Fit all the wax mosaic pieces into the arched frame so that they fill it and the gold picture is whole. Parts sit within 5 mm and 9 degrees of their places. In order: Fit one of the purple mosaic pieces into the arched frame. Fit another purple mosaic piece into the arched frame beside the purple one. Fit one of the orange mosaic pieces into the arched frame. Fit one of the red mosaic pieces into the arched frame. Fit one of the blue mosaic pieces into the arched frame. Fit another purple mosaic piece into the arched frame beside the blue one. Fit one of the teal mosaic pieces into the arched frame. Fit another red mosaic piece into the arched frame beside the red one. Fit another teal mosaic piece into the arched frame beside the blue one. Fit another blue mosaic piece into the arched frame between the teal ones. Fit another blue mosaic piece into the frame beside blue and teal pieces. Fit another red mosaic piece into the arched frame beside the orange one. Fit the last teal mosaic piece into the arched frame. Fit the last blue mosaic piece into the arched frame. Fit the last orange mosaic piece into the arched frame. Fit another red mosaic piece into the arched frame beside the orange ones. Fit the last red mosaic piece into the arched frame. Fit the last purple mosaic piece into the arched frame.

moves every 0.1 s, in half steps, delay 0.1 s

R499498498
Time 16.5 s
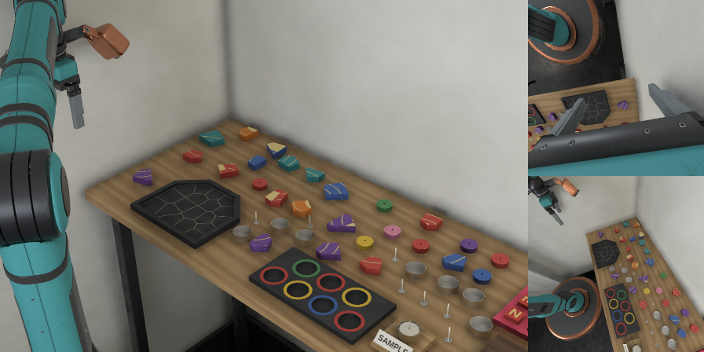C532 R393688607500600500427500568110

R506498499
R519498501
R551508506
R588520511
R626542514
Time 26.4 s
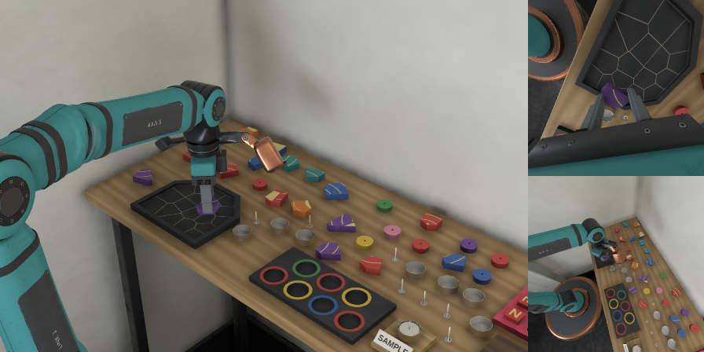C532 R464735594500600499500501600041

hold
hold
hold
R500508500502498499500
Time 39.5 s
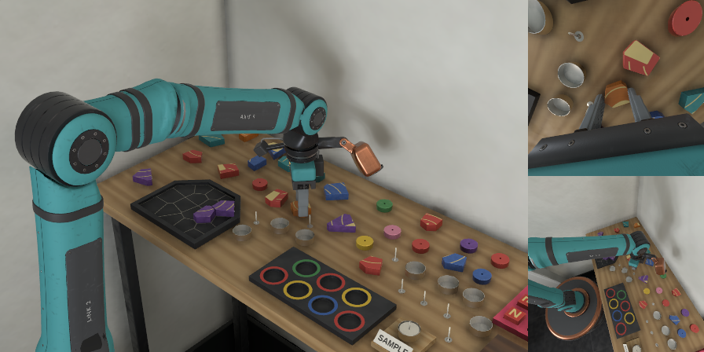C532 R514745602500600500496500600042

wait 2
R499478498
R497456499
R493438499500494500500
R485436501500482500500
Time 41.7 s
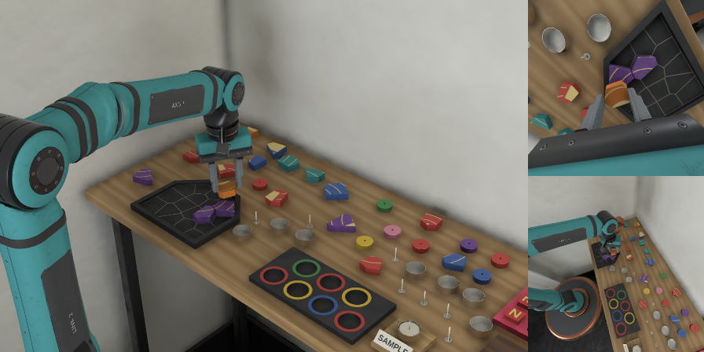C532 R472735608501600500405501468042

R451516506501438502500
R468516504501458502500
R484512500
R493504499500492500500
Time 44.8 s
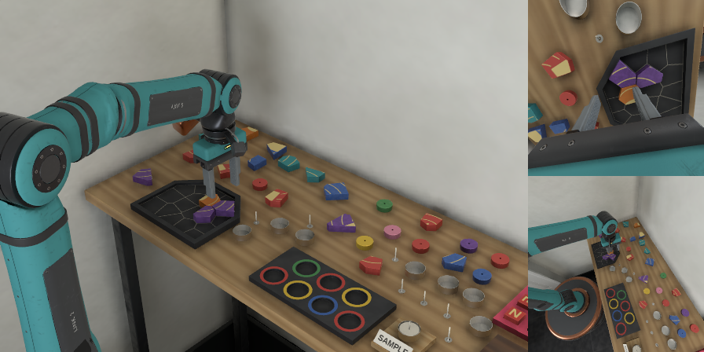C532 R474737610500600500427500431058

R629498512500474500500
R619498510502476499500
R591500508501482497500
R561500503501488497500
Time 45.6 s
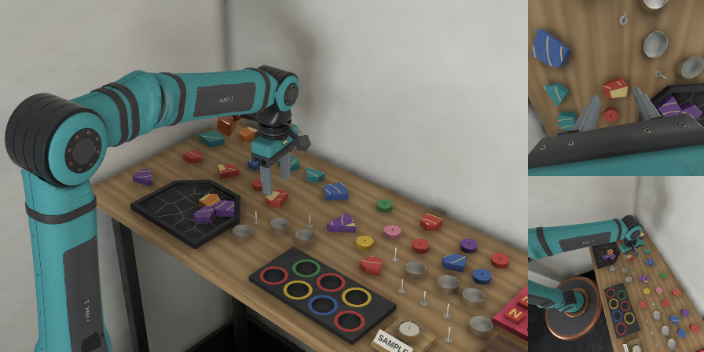C532 R500738613500600500441500419058

hold
hold
R497518499
R497534499500502500500
R497542499
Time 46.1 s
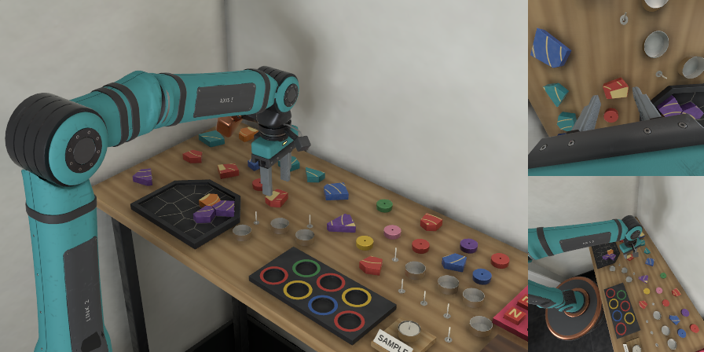C532 R500739613500600500441501419058

R499532498
hold
hold
hold
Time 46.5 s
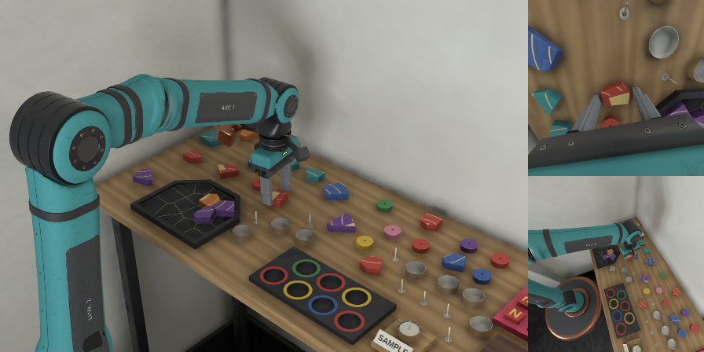C532 R500745613500600500440500420058

R499498498500500500479
hold
hold
hold
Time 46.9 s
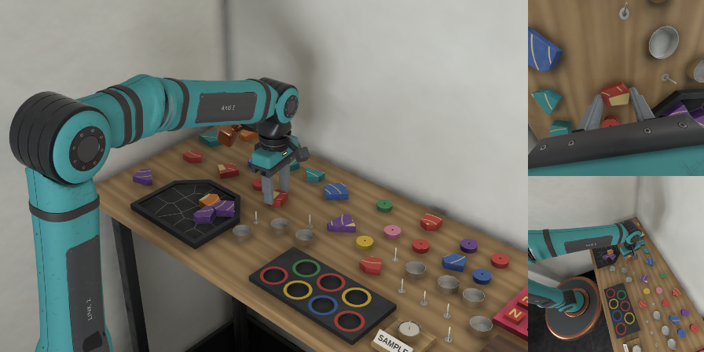C532 R500745613500600500440500420047

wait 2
R499478498
R496458497
R489438497500502500500
R474436494500504500500
R447452486500508500500
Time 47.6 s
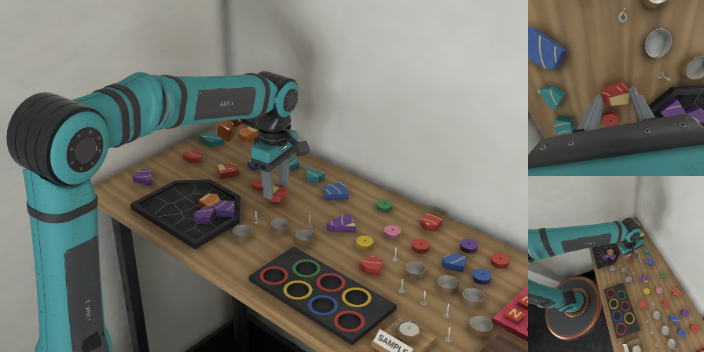C532 R500740613500600500440500420047

R418474479500512500500
R391490470500516500500
R376498469500518500500
R368498467501518502500
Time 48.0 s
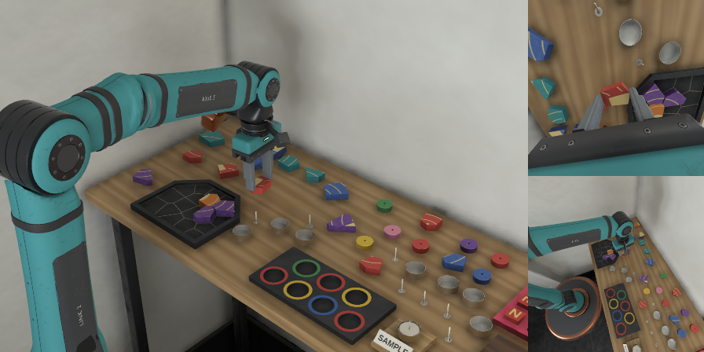C532 R489734610501600500435500424047

R368500467501518502500
R374504468501518502500
R385510472501518502500
R412514477501514502500
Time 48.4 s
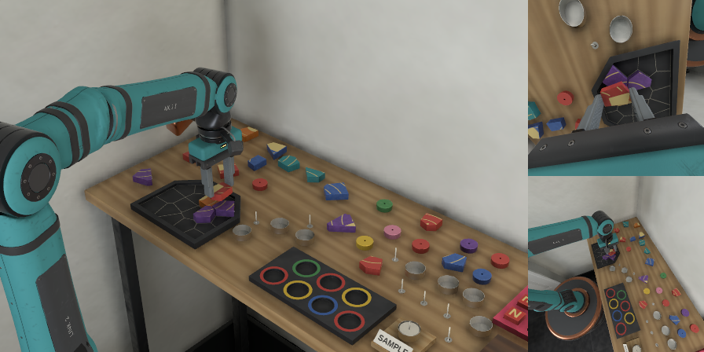C532 R467734605501600500428501431047

R441516484
R470512491
R486506496
R495500498500502500500
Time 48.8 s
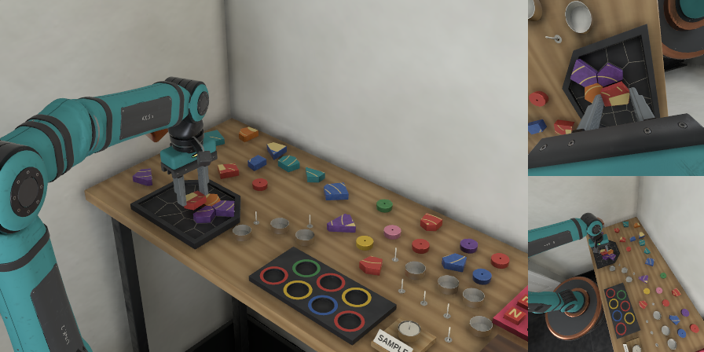C532 R455737602500600500424500435047

hold
R499498498
hold
R499504498
R499512498
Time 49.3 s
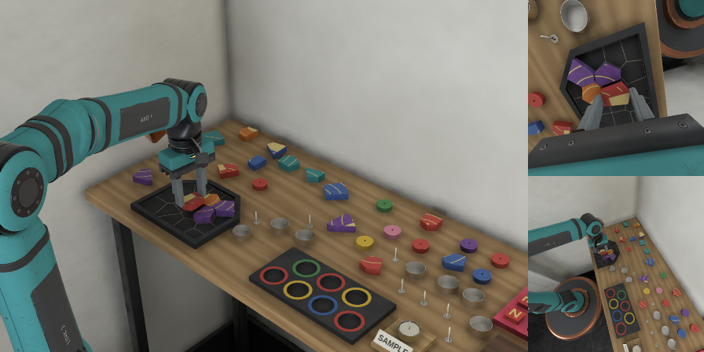C532 R455737602500600500423500436047

R501518497
R504514498
R505508497
hold
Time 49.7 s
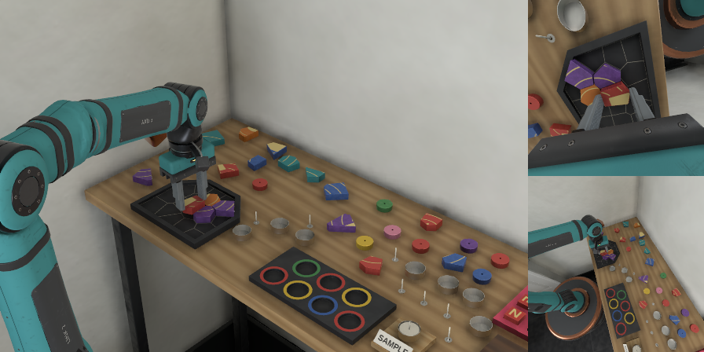C532 R455740601500600500423500436047

R501502497
R499506498
R499508498
hold
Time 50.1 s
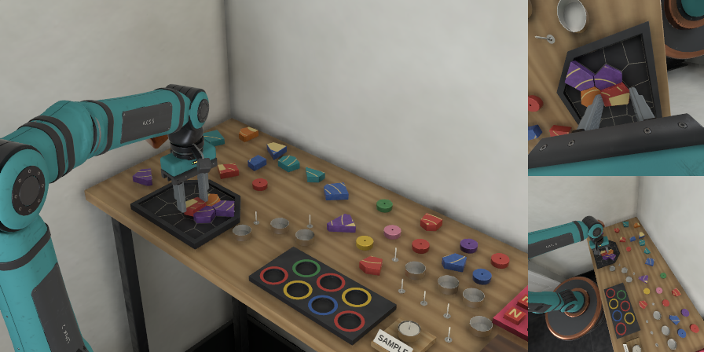C532 R455741601500600500423500436047

R499502498500500500510
R499498498500500500506
hold
hold
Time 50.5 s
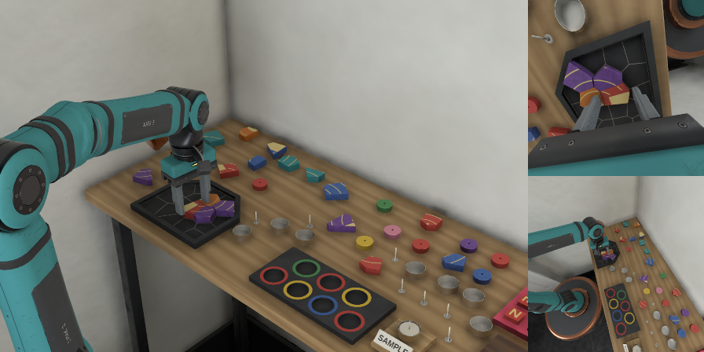C532 R455742601500600500423500436053

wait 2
R499480498
R502466499500498500507
R507466508499498498500
R517480518496496497500
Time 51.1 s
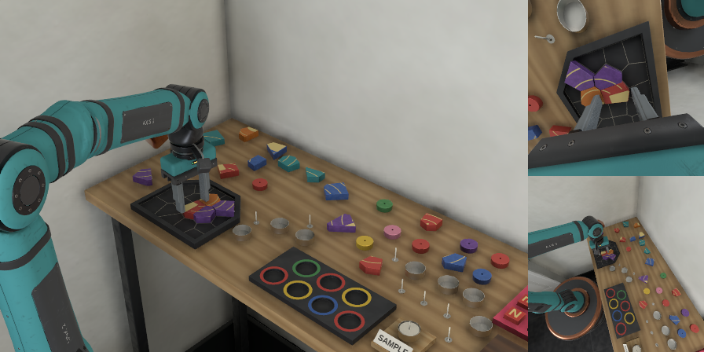C532 R455740601500600500423500436053

R538492545492494493500
R560496572488490491500
R576496595486488487500
R589496609485486485500
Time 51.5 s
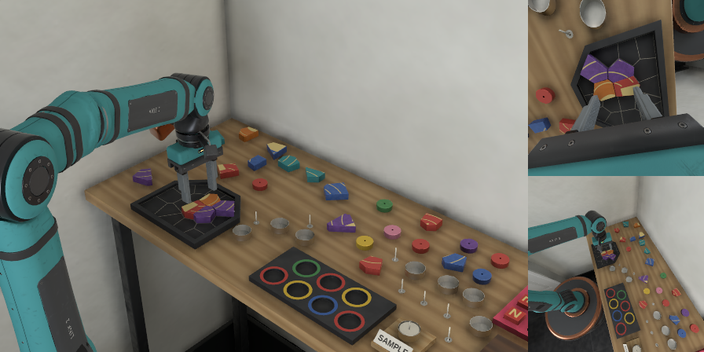C532 R461737607503600497425500434060

R593496613488484486500
R594496615488484486500
R594496615492484489500
R594496615492484489500
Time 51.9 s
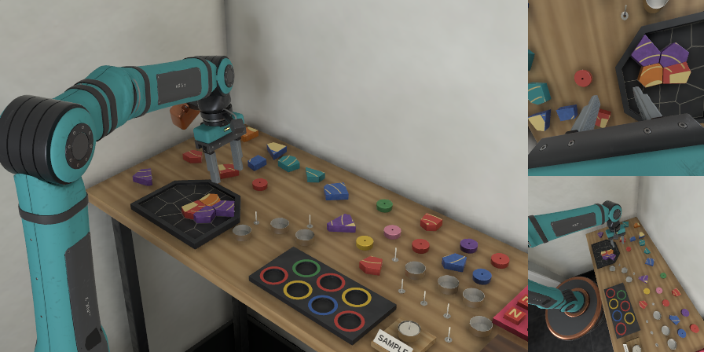C532 R475737626511599489431500427060

R597498616493484490500
R596498614495484491500
R591498610497486495500
R582498597500486496500
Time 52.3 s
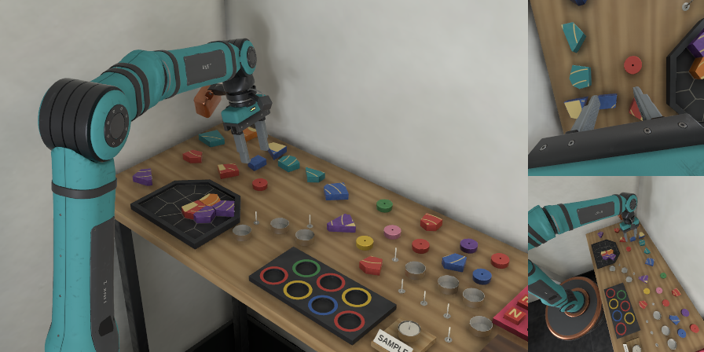C532 R491737646517597486438499421060

R562502573
R542506548501492497500
R520504524
hold
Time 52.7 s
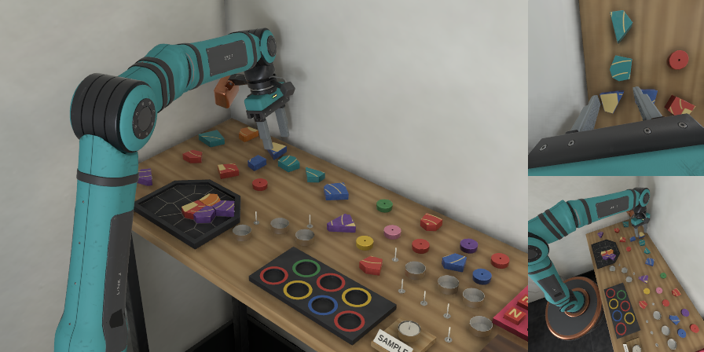C532 R503737660520597486443500418060

hold
hold
R501498497
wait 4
R502510495500498500496
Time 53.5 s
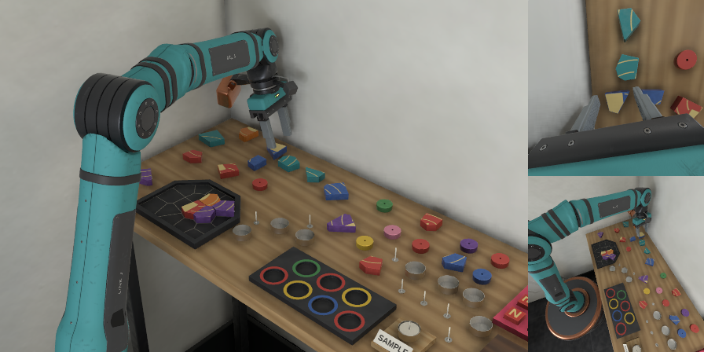C532 R504738661520597487444500417060

R502522495500496500500
R502530495
R501528497
R501520497
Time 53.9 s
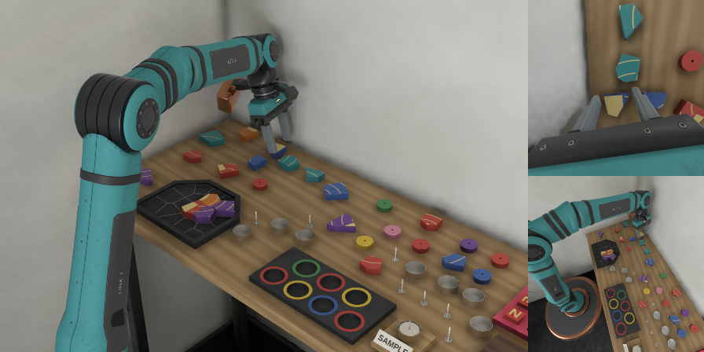C532 R504742661521597487445500416056

R501512497
R501506497
hold
hold
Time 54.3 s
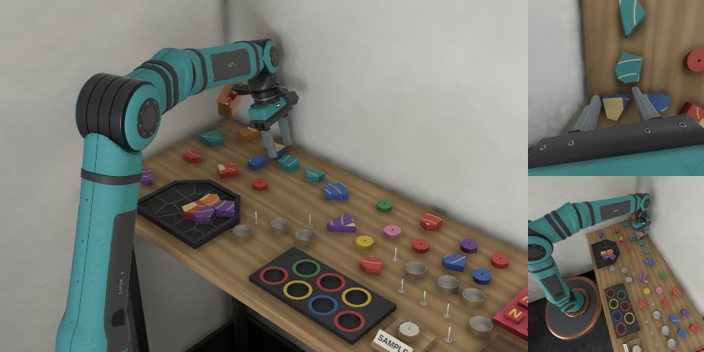C532 R504744661521597487446500416056

R499498498500500500483
hold
hold
hold
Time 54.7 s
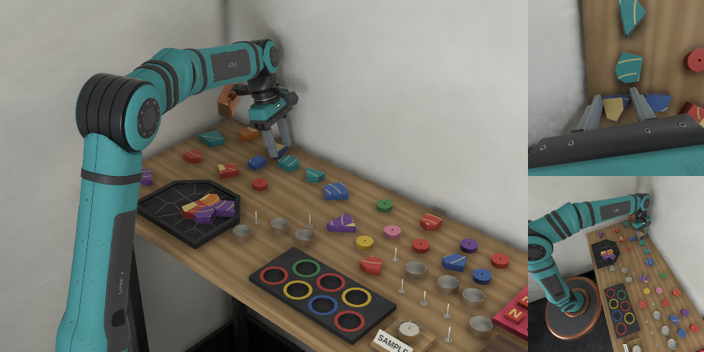C532 R504744661521597487446500416049

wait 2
R501476497
R498456496
R492434489501506502500
R480432476500514500500
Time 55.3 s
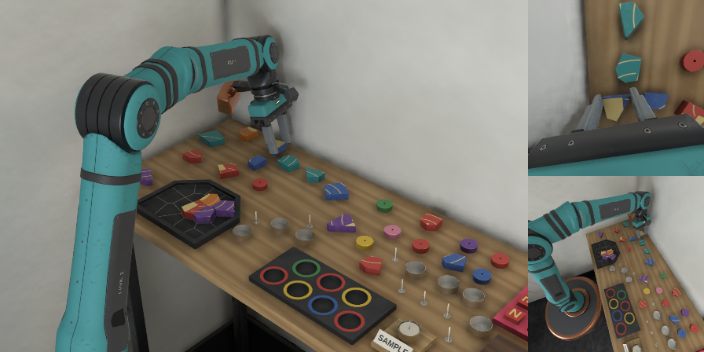C532 R504741661521597487446500416049

R455450451500532500500
R433472427500550500500
R410488405500566500500
R399496393500574500500
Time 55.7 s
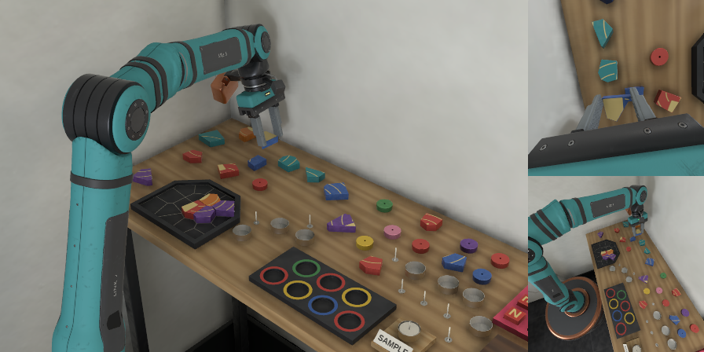C532 R496733653518597483430500428049

R393498387500580500500
R390498385501580502500
R390496385501582502500
R390496385501580502500
